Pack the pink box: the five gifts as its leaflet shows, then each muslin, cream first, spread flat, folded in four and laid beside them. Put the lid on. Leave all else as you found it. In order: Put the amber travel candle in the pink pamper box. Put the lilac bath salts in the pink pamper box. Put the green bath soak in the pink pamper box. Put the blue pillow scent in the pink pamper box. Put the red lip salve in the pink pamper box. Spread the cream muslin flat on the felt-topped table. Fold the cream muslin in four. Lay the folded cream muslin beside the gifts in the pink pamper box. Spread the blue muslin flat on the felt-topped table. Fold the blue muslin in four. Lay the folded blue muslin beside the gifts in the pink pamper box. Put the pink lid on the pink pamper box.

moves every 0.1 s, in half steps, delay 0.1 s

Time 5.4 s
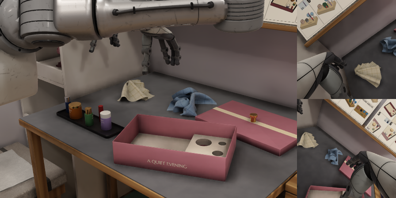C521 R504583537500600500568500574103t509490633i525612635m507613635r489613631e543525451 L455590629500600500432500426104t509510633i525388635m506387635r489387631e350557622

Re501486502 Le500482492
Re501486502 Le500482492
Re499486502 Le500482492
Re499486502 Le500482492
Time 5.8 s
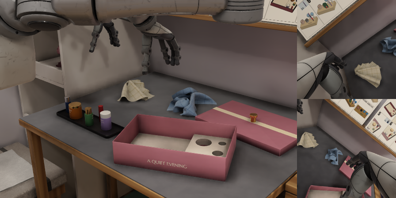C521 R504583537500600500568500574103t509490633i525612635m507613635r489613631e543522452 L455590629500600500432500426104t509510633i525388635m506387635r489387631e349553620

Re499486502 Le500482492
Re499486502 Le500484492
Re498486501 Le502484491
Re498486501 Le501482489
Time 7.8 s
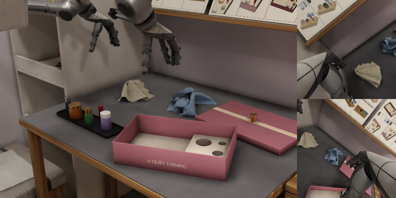C521 R504583537500600500568500574103t509490633i525612635m507613635r489613631e541510452 L455590629500600500432500426104t509510633i525388635m506387635r489387631e348538613

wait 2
Lr500503500
Lr499527500
Li501500500r499558481
Lr500563454
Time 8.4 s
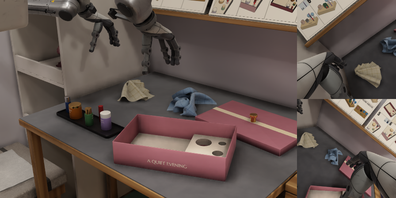C521 R504582537500600500568500573103t509490633i525612635m507613635r489613631e541510452 L455590629500600500432500426104t509510633i525388635m506387635r488394632e348538613

Lr501539446
Lr502514463
hold
Lr501501493
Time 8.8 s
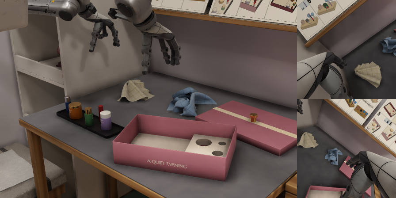C521 R504582537500600500568500573103t509490633i525612635m507613635r489613631e541510452 L455590629500600500432500426104t509510633i526388635m506387635r489456579e348538613

Lr500499495
R493502498501500504500
R481508499501502510500
R463516500501502520500e497510503
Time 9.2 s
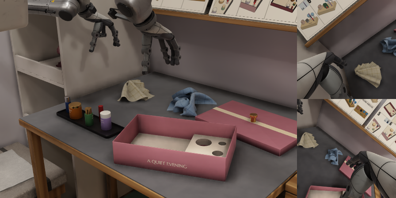C521 R504583537499600500568501574103t509490633i525612635m507613635r489613631e541510452 L455590629500600500432500426104t509510633i526388635m506387635r489457572e348538613

R444524498504504532500e496510501
R427528497505508542500e495518497
R410528497504512555500e493526496
R394522499505518565500e493528496
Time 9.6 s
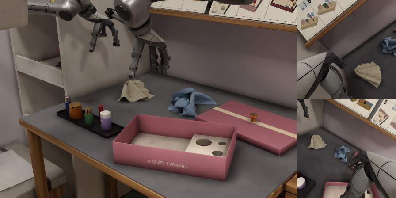C521 R492587537478598502569514571103t509490633i525612635m507613635r489613631e540513452 L455590629500600500432500426104t509510633i526388635m506387635r489456571e348537613

R382514500503524576500e490534494
R377502506504532584500e490536492
R379486511502540593500e487538491
R388468521498548602500e483544490
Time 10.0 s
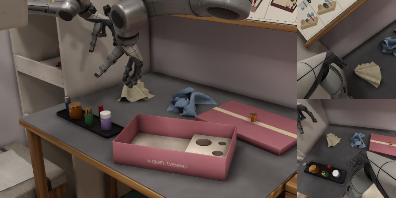C521 R467590538434574511564548560103t509490633i525612635m506613635r489613631e538520451 L455590629500600500432500426104t509510633i526388635m506387635r489456571e348537613

R404452536494558609500e481548491
R428440550491566616500e477552490
R455430564489574621500e473558491
R485424576484580628500e465568493
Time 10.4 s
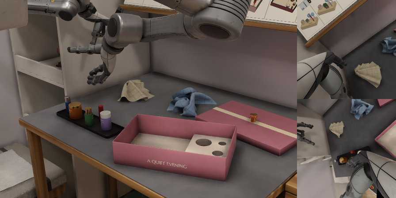C521 R445578546410512542530588537103t509490633i525612635m506613635r489613631e534530449 L455590629500600500432500426104t509510633i526388635m506387635r489456571e348537613

R512422584482582635500e456576499
R538426587482584643500e446586506
R554434581485584653500e432596510
R572454568485584661500e417602514
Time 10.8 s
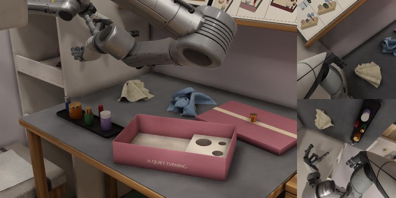C521 R449561565467457584457586527103t509490633i525612635m506613635r489613631e526544449 L455590629500600500432500426104t509510633i526388635m506387635r489456571e348537613

R579482549488580665500e405602515
R580514529492580664500e394598515
R569546509492578659500e388590515
R551572489495578652500e384580516
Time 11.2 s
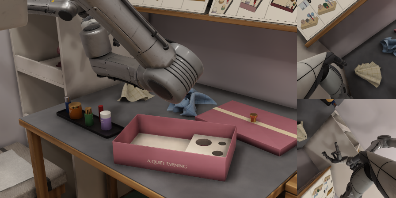C521 R469557577559486580421510560103t509490633i525612635m506613635r489613631e508564452 L455590629500600500432500426104t509510633i526388635m506387635r489456571e348537613

R528588474494576642500e386568516
R504596462492574628500e390556515
R482594455490572612500e396546515
R467586453489568598500e403536515
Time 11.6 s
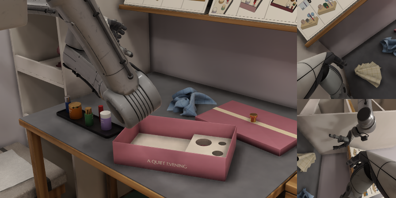C521 R477578572567563540484460590103t509490633i525612635m506613635r489613631e485578454 L455590629500600500432500426104t509510633i526388635m506387635r489456571e348537613

R457574454488562586500e413526515
R453562455486554572500e423520512
R454548458486546557500e435514513
R458534466487538545500e449510511
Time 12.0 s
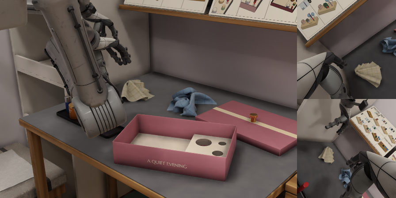C521 R467596562525596511546478586103t509490633i525612635m506613635r489613631e467584456 L455590630500600500432500426104t509510633i526388635m506387635r489456571e348537613

R468522473488528532500e462504512
R478514481491518521500e475502509
R489506489497510511500e489502507
Re497500505
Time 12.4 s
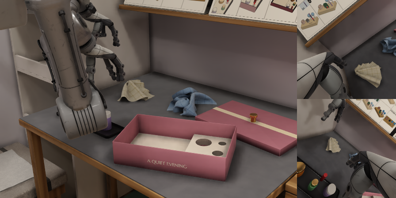C521 R459602556502600501566499575103t509490633i525612635m506613635r489613631e458586457 L455590630500600500432500426104t509510633i526388635m506387635r489456571e348537613

R499498496500500500500
hold
hold
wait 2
R501498496
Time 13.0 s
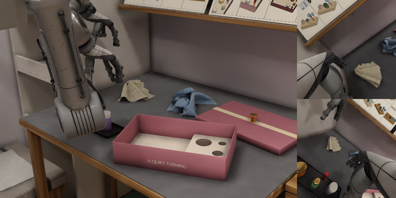C521 R458602556500600500567500574103t509490633i525612635m506613635r489613631e458586457 L455590630500600500432500426104t509510633i526388635m506387635r489456571e348537613

hold
R501498496
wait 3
Rr500493501
Rr499465497
Ri501500500r500435471
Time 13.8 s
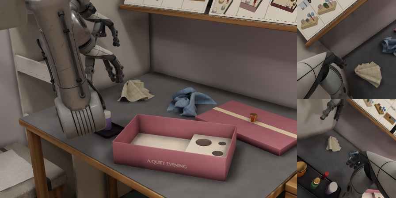C521 R458602555500600500567500574103t509490633i525612635m506613635r489612632e458586457 L455590630500600500432500426104t509510633i526388635m506387635r489456571e348537613

Rr500442448
Rr503468446
Rr501493467
hold
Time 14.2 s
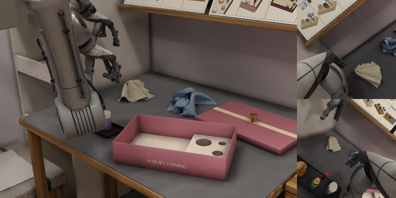C521 R458602555500600500567500574103t509490633i526612635m506613635r489544584e458586457 L455590630500600500432500426104t509510633i526388635m506387635r489456571e348537613

hold
R484508510t501505501i500496501m500497500
R467520525t501508501i500493501m500493500
R459524534t502511500i500490500m500490500
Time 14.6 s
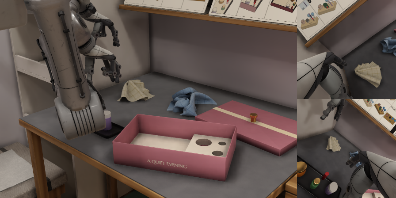C521 R457603556500600500567500574103t509491633i526611635m506612635r489543572e457586458 L455590629500600500432500426104t509510633i526388635m506387635r489456571e348537613

R459524534500500500500t502511500i500490500m500489500 L499498498
R461524533t502510500i500490499m500489500
R463524531t502509500i500490500m500489500
R463524531t501505500i500490500m500489500e489494530
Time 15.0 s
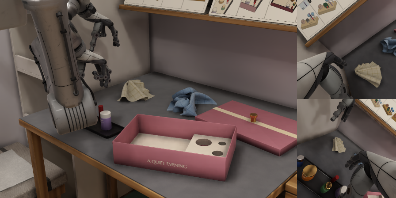C521 R449609564500600499567500574078t511505634i526598636m506599635r489543572e451586464 L455590630500600500432500426104t509510633i526388635m506387635r489456571e348537613

R461524531t501504500i500495500m500495500e503492536
R461524531t501504500i500496500m500495500e515490540
R461524533e518488545
R461524533t500502500i500498500e517486547
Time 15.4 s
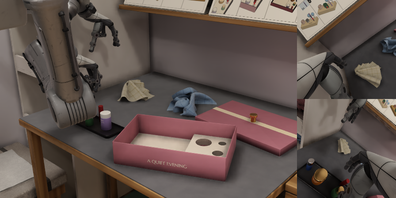C521 R441614571500600500567500574062t512511634i526589635m506590635r489543572e451584471 L455590629500600500432500426104t509510633i526388635m506387635r489456571e348537613

R463524531t500508500i500495500m500495500r500501498e515484548
R461522531t500501500i500499500m500499500r500501500e513482548
R464520528i500501500m500501500e508482547
R477512516r500500501e504488530
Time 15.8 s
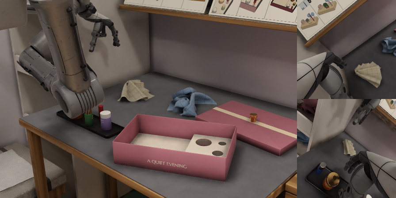C521 R432620578500600500567500574052t513517634i526585636m506585635r489544571e454581480 L455590630500600500432500426104t509510633i526388635m506387635r489456571e348537613

R493504504
hold
hold
R501518498e515496509
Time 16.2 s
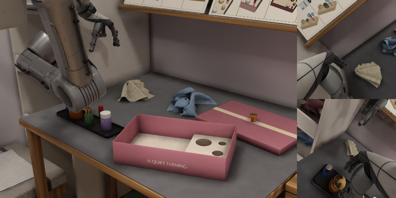C521 R430621581500600500567500574057t513514634i526588635m506588635r489544572e454580484 L455590630500600500432500426104t509510633i526388635m506387635r489456571e348537613

R501538498e526492514
R501550498e531490517
R501546498e527488516
R501526498e516492512
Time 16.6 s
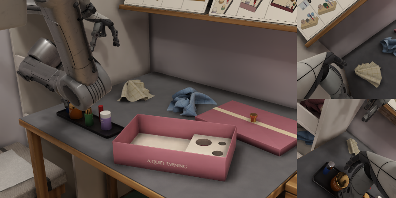C521 R430628581500600500567500574057t513514634i526588635m506588635r489544572e458578486 L455590630500600500432500426104t509510633i526388635m506387635r489456571e348537613

R501506498
hold
Rt500502500i500498500m500498500
Rt501506500i500495500m500495500
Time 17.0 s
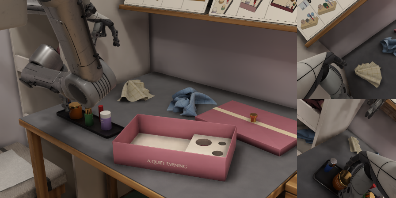C521 R430632581500600500567500574057t513514634i526588635m506588635r489544572e460578487 L455590630500600500432500426104t509510633i526388635m506387635r489456571e348537613

hold
Ri500495500m500495500
Rt501504500i500495500m500495500
Ri500495500m500495500
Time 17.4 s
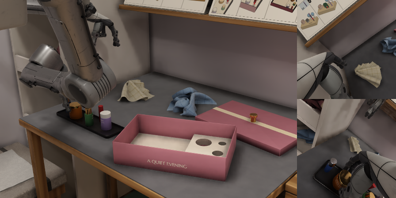C521 R430632581500600500567500574047t513519634i526583636m506583635r489544572e460578487 L455590630500600500432500426104t509510633i526388635m506387635r489456571e348537613

Rt501503500i500495500m500495500
Rt500499500i500499500m500495500
Rm501498500
Rt500505499i500497499r500500499
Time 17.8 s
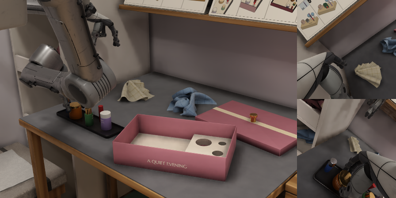C521 R430632581500600500567500574041t514521634i526579636m506577636r489544572e460578487 L455590630500600500432500426104t509510633i526388635m506387635r489456571e348537613

Rt501511499i499494499m500497499r500500497
Rt501515498i499493499m500495498
R499492498t501513498r500500497
R499456498t501514498i499492499m500493498r500500497e531484523
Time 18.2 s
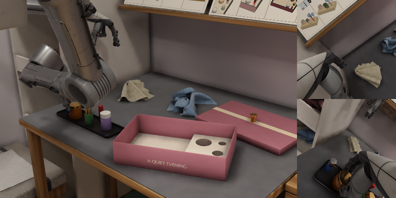C521 R430632581500600500567500574039t514522634i526578635m507577635r489544569e460578487 L455590630500600500432500426104t509510633i526388635m506387635r489456571e348537613

R501416498t501513498r500500497e559466542
R509396494t501513497r500500497e556468539
R519402487498502501500t501514497r500501497e538480519
R547434467498508501500t501514497r500501497e536494488
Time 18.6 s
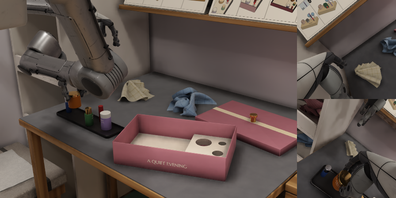C521 R430618581500600501567500574038t514522634i526577636m507576635r489544566e469573492 L455590630500600500432500426104t509510633i526388635m506387635r489456571e348537613

R574464450499516498500t501514497r500501497e546502461
R592488441499518498500t501513498r500501497e552508445
R596496440498518501500t501513498e553506441
R596498440498518501500t501513498r500501498e547506436
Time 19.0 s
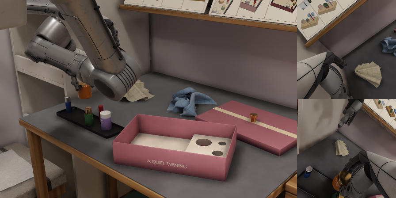C521 R444609572500600501573500568038t514522634i526577636m507576635r489545562e478574485 L455590629500600500432500426104t509510633i526388635m506387635r489456571e348537613

R594498440499518498500t501514497m499494498r500501499e535506431
R592498441499518498500t501514497e533504429
R592498441499518498500t501514497e538498432
R594498440499518498500t501513498e543492435
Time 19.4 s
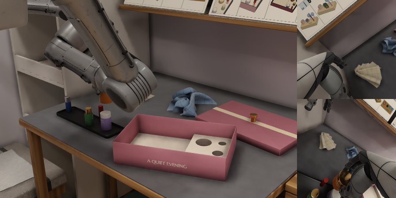C521 R464609560499600500581500558038t514522634i526577636m506576635r489546560e487575470 L455590630500600500432500426104t509510633i526388635m506387635r489456571e348537613

R593498438499518498500t501513498e541488435
R594496440500518500500t501514497e539486436
R594498440500518500500t501514497e537484436
R592498441499518498500t501514497e535480437
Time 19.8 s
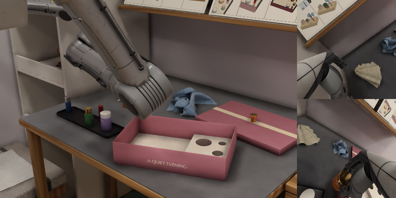C521 R483609548499600500588500547038t514522634i526577636m506576635r489547560e495573456 L455590630500600500432500426104t509510633i526388635m506387635r489456571e348537613

R591498439499518498500t501513498e531476438
R592498441499516498500t501513498e530476440
R592498441500516500500t501513498e528474443
R594498440500518500500t501514497e527472445
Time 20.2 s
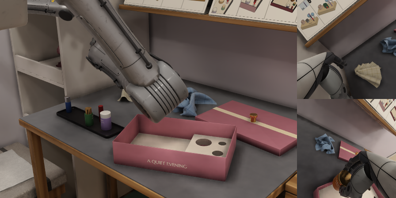C521 R503609536500600500593500536038t514522634i526577636m506576635r489547560e502568442 L455590629500600500432500426104t509510633i526388635m506387635r489456571e348537613

R592498441500518500500t501514497e525470448
R592496441499518498500t501514497e522470451
R590498441499518498500t501513498e519470456
R585510445499516498500t501513498e515474461
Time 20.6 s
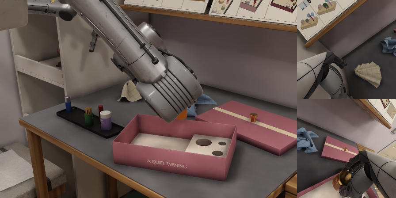C521 R523609524499600500597501524038t514522634i526577636m506576635r489547560e507562430 L455590629500600500432500426104t509510633i526388635m506387635r489456571e348537613

R574526451499514498500t501513498e508484469
R546552469t501514497e494500485
R517566487t501514497e485512500
R499548498t501514497e487514507
